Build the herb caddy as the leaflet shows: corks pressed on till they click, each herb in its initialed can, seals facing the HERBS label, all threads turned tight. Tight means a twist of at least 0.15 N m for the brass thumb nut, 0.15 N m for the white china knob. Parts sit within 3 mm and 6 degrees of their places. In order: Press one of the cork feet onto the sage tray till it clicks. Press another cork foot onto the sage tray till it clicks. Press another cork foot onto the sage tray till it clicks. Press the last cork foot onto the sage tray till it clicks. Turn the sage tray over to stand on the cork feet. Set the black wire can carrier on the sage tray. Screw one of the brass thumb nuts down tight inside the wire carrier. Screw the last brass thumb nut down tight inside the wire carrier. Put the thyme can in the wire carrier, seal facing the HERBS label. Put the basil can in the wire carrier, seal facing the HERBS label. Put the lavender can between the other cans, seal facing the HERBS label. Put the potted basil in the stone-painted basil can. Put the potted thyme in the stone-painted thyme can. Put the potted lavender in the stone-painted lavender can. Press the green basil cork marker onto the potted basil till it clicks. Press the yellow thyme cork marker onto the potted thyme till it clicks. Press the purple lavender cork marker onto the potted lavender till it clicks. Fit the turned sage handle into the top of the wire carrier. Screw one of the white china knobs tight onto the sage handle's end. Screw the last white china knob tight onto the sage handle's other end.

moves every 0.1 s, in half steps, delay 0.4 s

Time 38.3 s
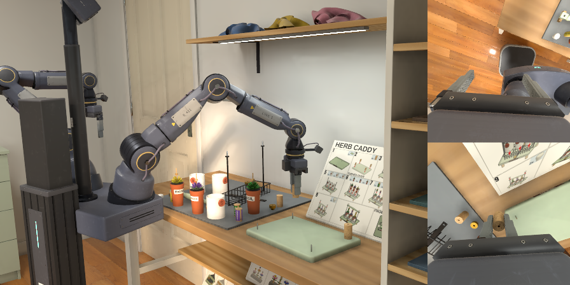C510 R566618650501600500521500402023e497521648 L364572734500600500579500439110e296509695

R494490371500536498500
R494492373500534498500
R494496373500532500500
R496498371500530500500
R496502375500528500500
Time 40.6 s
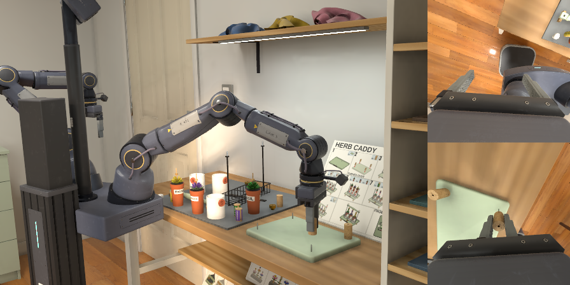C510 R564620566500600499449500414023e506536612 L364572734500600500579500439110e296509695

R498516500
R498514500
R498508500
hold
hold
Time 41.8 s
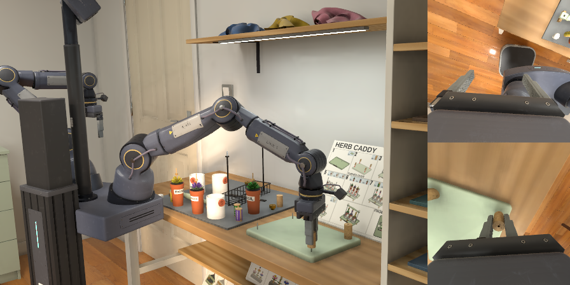C510 R564630566500600500449500414023e508540612 L364572734500600500579500439110e296509695

R498520500
R498522500
R498520500
R498512500e505508505
R498502500
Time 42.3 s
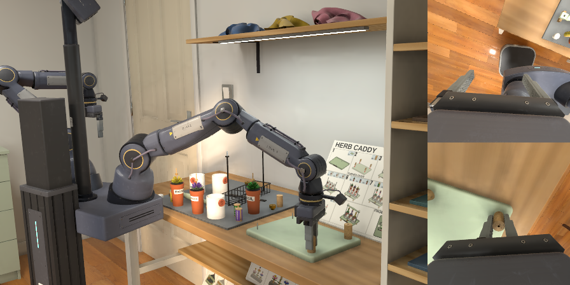C510 R564634566500600500449500414023e509542611 L363572734500600500579500439110e296509695

R498492500
R498484500
hold
hold
R498494500
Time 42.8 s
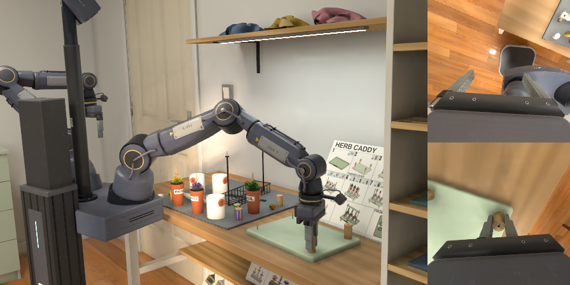C510 R564634566500600500449500414023e509542612 L364572734500600500579500439110e296510695

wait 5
R498504502
R498510502
R496508501
hold
hold
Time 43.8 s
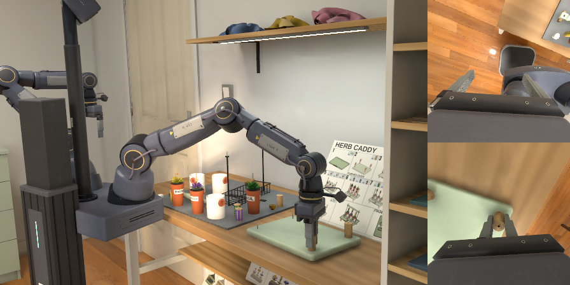C510 R564632566500600498449499414023e509541612 L364572734500600500579500439110e296509695

R498500500500500500517
hold
hold
hold
hold
hold
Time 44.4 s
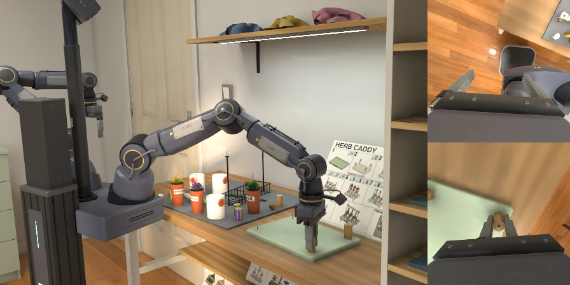C510 R564634566500600500449500414023e509542612 L364572734500600500579500439110e296509695

R498484500
R498458500
R498426500
R498398500
R498382500
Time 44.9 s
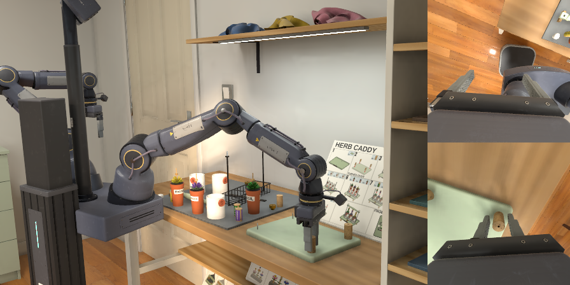C510 R563634566500600500449500414040e509542612 L364572734500600500579500439110e296509695

R498374500
R490384524500496500500
R476412567500490500500
R465446601500484502500e453422562
R460468616500478502500e445424563
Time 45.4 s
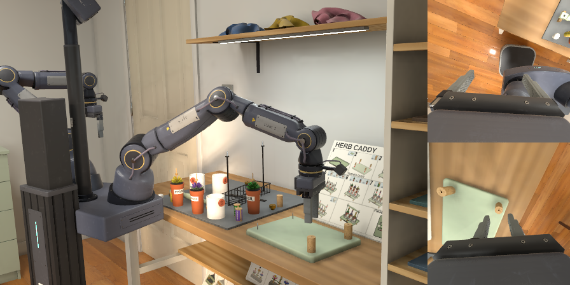C510 R564610566500600500449500414040e504532613 L364572734500600500579500439110e296509695

R459484622500474500500e437432550
R457492624500474500500
R457496622500472502500
R457498624500468502500
R458500620500468500500
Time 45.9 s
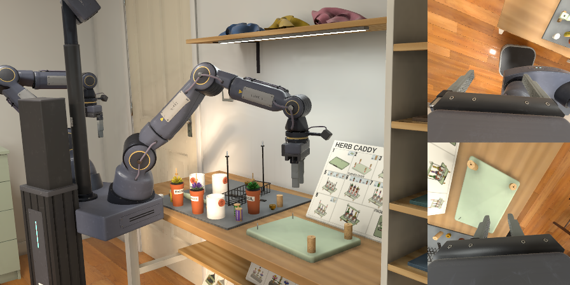C510 R556592588500600500462500408040e492513624 L364572734500600500579500439110e296509695

R458502620500468500500
R457504624500464502500
R459506622502464502500
R460508620502464500500
R459508622500462500500
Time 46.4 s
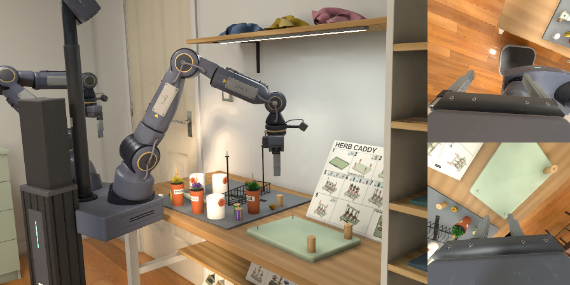C510 R545592622501600499489499401040e475500630 L364572734500600500579500439110e296509695

R457508624500460502500
R458510620500462502500
R459512624502460500500
R459512622502460500500
R460512618500462500500
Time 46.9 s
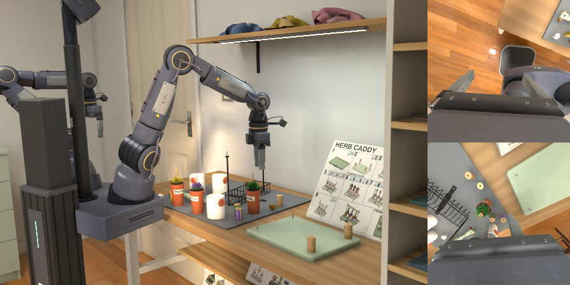C510 R533594655500600499524499403040e469496633 L364572734500600500579500439110e296509695

R459514622500462500500
R458516620502462500500
R459518622502462502500
R458518620502464500500e500528577
R460518618502466500500e496530578
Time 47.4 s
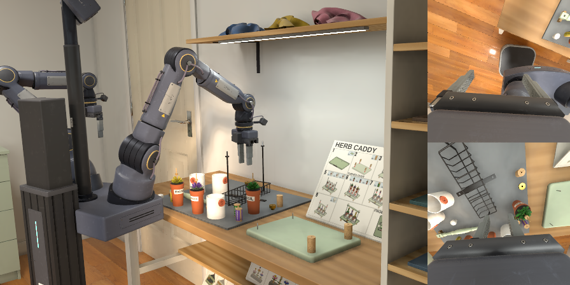C510 R522597689500600499558499418040e470498645 L364572734500600500579500439110e296509695

R458518618502466500500
R458522620500466500500
R460524618500468500500
R462524615502470500500
R462526615502472500500
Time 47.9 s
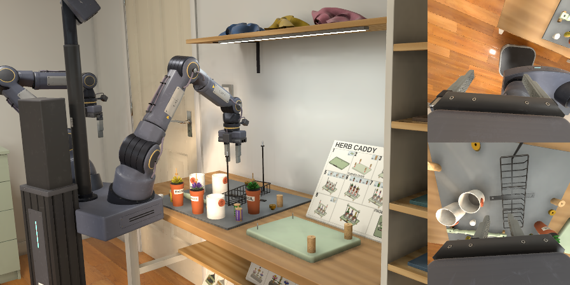C510 R511603722500600500582500443040e470505665 L364572735500600500579500439110e296509695

R460530618502474500500
R463536609502478500500
R464542605502482500500
R474546579502486500500
R485550547
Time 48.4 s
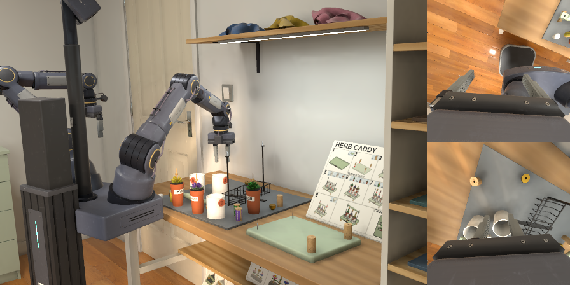C510 R500610755500600499595500469040e469521687 L363572735500600500579500439110e296509695

R495538519502498500500
R501516504
hold
hold
hold
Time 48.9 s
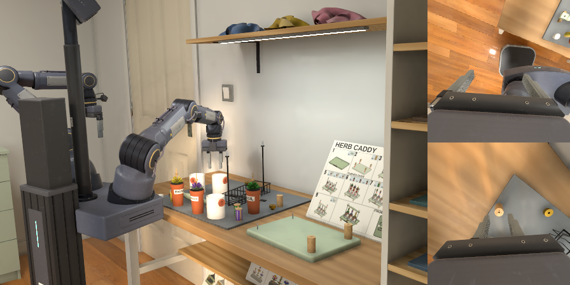C510 R492622776500600499598500481040e465546704 L363572735500600500579500439110e296509695

hold
hold
R501498496
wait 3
R500514498
R502530498
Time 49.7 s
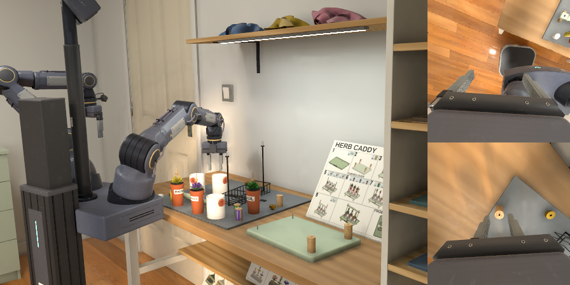C510 R493623776500600500598500481040e465548705 L363572735500600500579500439110e296509695

R501540496
R501540496
R499538496
R500532498
R500518498
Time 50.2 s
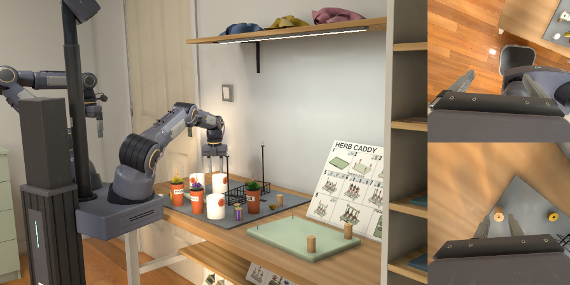C510 R493628776500600500598500481040e466549705 L363572735500600500579500439110e296509695

hold
hold
R500498498500498500460
hold
R502498498500500500500
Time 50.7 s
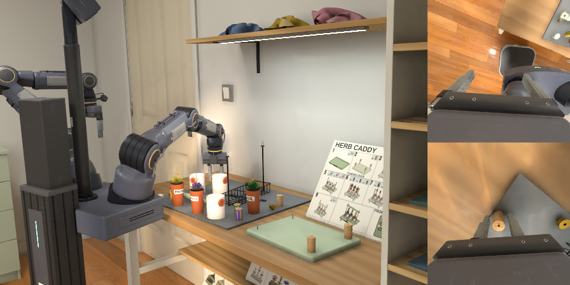C510 R493636776500600500598500481040e466554706 L363572735500600500579500439110e296509695

hold
hold
hold
R500494498
R499470496
R501442492500502500500
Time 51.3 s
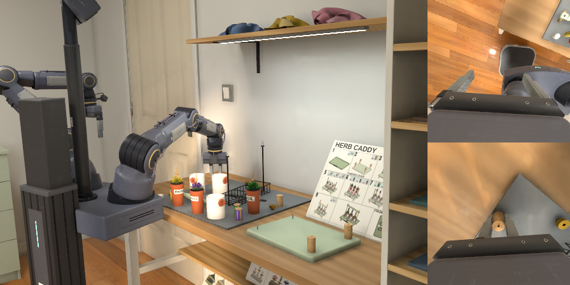C510 R493636776500600500598500482023e466554706 L363572735500600500579500439110e296509695

R513418470500506500500
R527408443500510500500
R539420417500516500500
R548438397498522500500
R555456386498526502500
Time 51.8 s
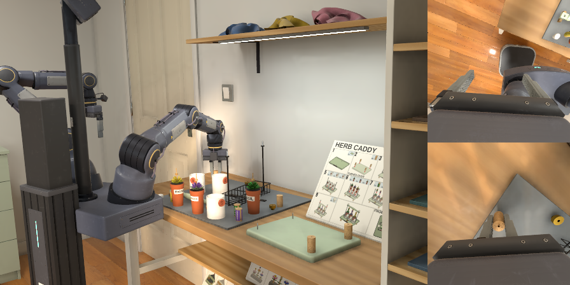C510 R493630776500600500598500481023e466550705 L363572735500600500579500439110e296509695

R558468381500530502500
R558476379500532500500
R558482379498532500500
R558488379498534500500
R559492377500536500500e509466440
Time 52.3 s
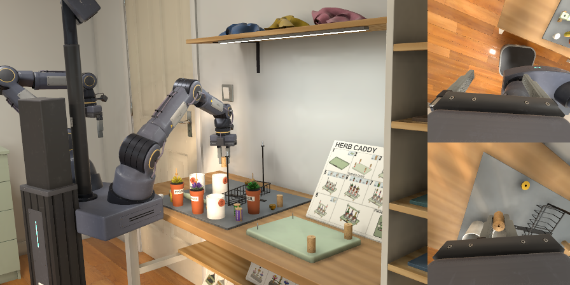C510 R505611753500600500594500465023e471524688 L363572735500600500579500439110e296509695

R559494377500536500500
R558498379500536500500
R558502379498536500500
R558502379498536500500
R558504379500534500500
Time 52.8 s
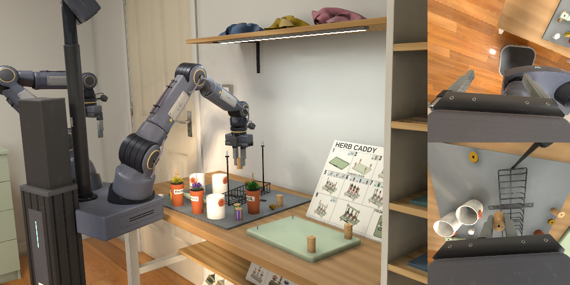C510 R521607720500600500578500437023e475510669 L364572735500600500579500439110e296509695

R558508379500534498500
R558512381500532498500
R558512381500530500500
R556514380500528500500
R556518382500526500500
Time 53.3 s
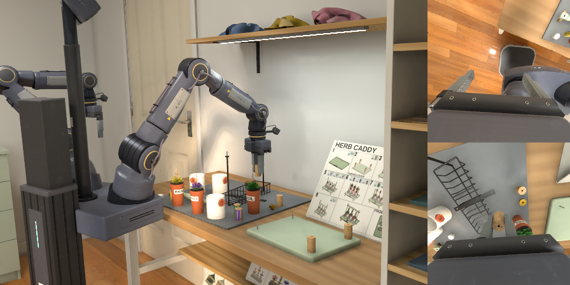C510 R537607687499600500552501415023e480507654 L364572735500600500579500439110e296509695

R553522388500522500500
R549526399500518498500
R535532426498512498500
R518536459498506498500
R507522483
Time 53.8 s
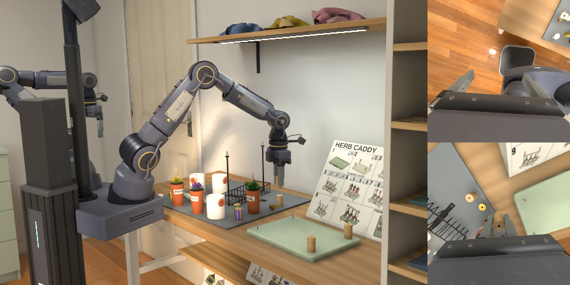C510 R554612655499600500526501404023e489511644 L364572734500600500579500439110e296509695

R499506496
hold
R498498500
hold
hold
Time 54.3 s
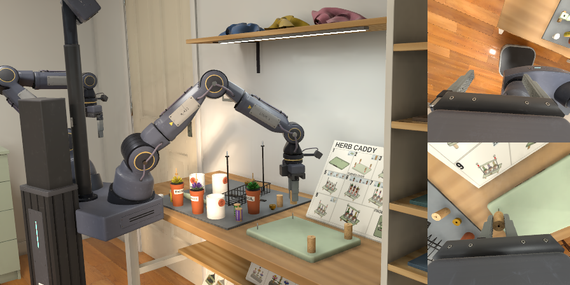C510 R562620638500600500517500401023e496518640 L364572734500600500579500439110e296509695

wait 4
R496498501
hold
hold
hold
R496508501
R494520499
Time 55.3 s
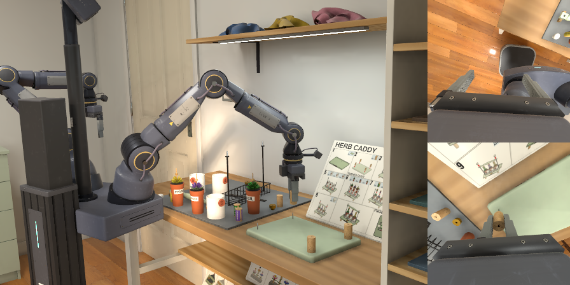C510 R562620638500600500517499401023e496518640 L364572734500600500579500439110e296509695

R494528499
R496526499
R498522498
R498518498
R498516498
R498514498
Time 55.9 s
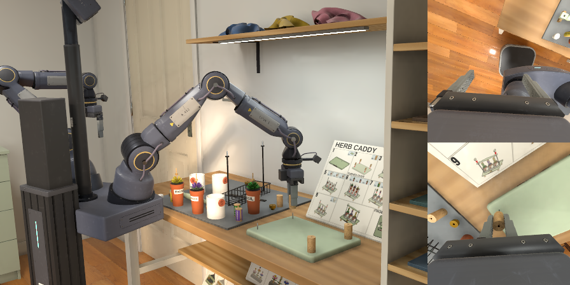C510 R561625638500600500517500401023e497519640 L364572734500600500579500439110e296509695

R498510500
hold
hold
hold
R498508500
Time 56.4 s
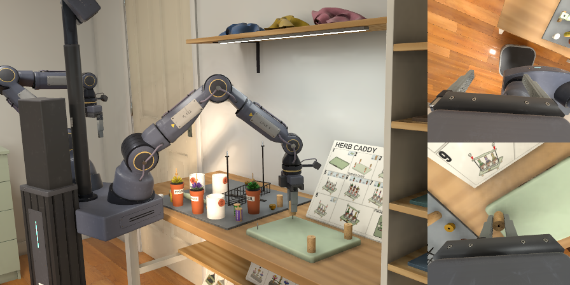C510 R561630638500600499517499401023e499522641 L364572734500600500579500439110e296509695

R498518500
R498524500
R498524500
R498520500
R498522500
hold
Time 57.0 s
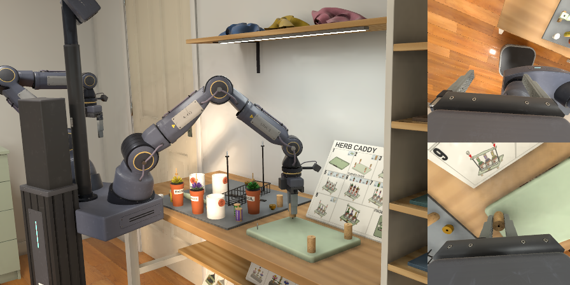C510 R561632638500600499517499401023e500523641 L364572734500600500579500439110e296509695

hold
R498512500
R498502500
R498494500
R498486500
R498484500
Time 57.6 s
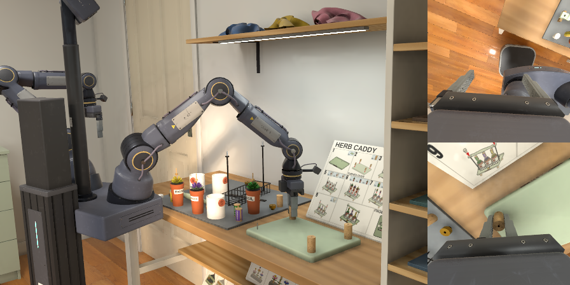C510 R561633638500600500517500401023e501525641 L363572734500600500579500439110e296509695

hold
hold
hold
hold
hold
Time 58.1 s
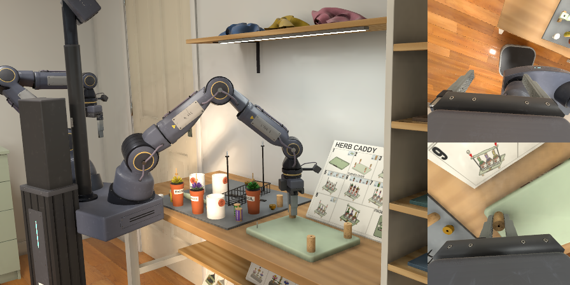C510 R561632639500600501517501401023e500524640 L364572734500600500579500439110e296509695

hold
R498504498
R498512498
R498510498
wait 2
R498502498500500500517
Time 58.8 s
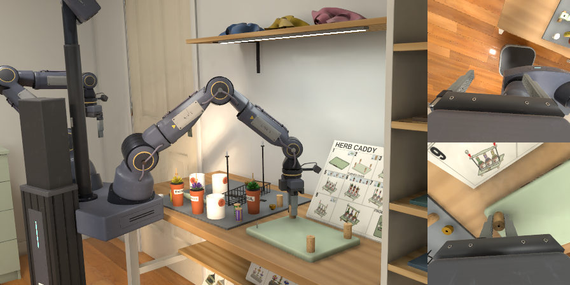C510 R561633638500600500517500401023e501524641 L364572734500600500579500439110e296509695

hold
hold
hold
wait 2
R498488500
R498470500
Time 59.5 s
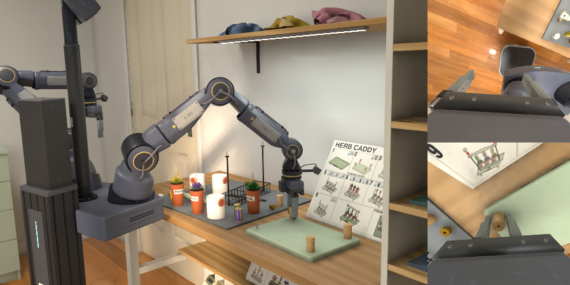C510 R561634638500600499517499401039e501524641 L364572734500600500579500439110e296509695

R498452500
R498438500
R498446498
R498474498
hold
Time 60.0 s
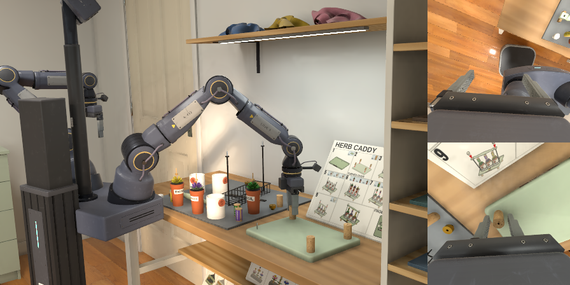C510 R561630638500600499517499401040e500523641 L364572734500600500579500439110e296509695

hold
hold
R498498498 B498502495
B494506481
B489512464
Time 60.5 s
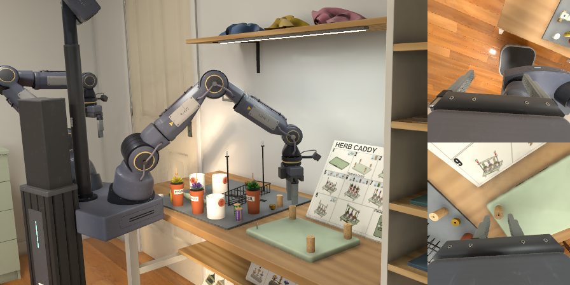C510 R561622638500600499517499401040e496518640 L364572734500600500579500439110e296509695

B486517452
B486518452
B488515459
B493508476
hold
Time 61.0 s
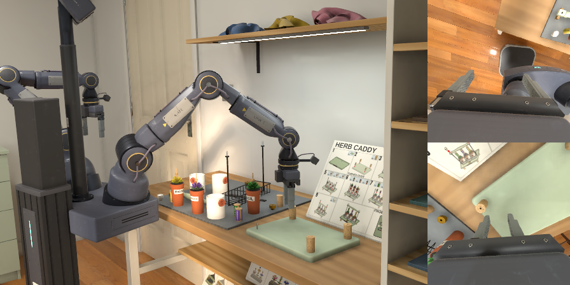C510 R555622624500600499509499400040e492518633 L365572735500600500574500433110e295509699

hold
hold
hold
hold
R501482516500498500500
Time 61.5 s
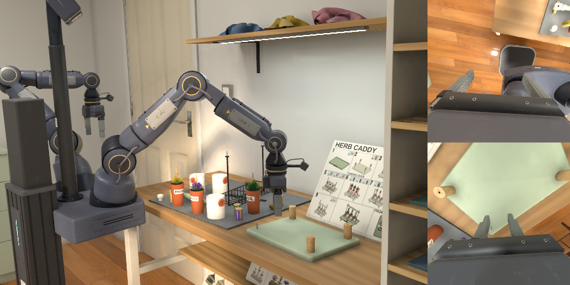C510 R545622608500600500499500400040e481518620 L367572737500600500567500426110e294509710

R504468538500494500500
R507468572500488500500
R512478601500482500500
R515486621500476500500
R518490627500472500500
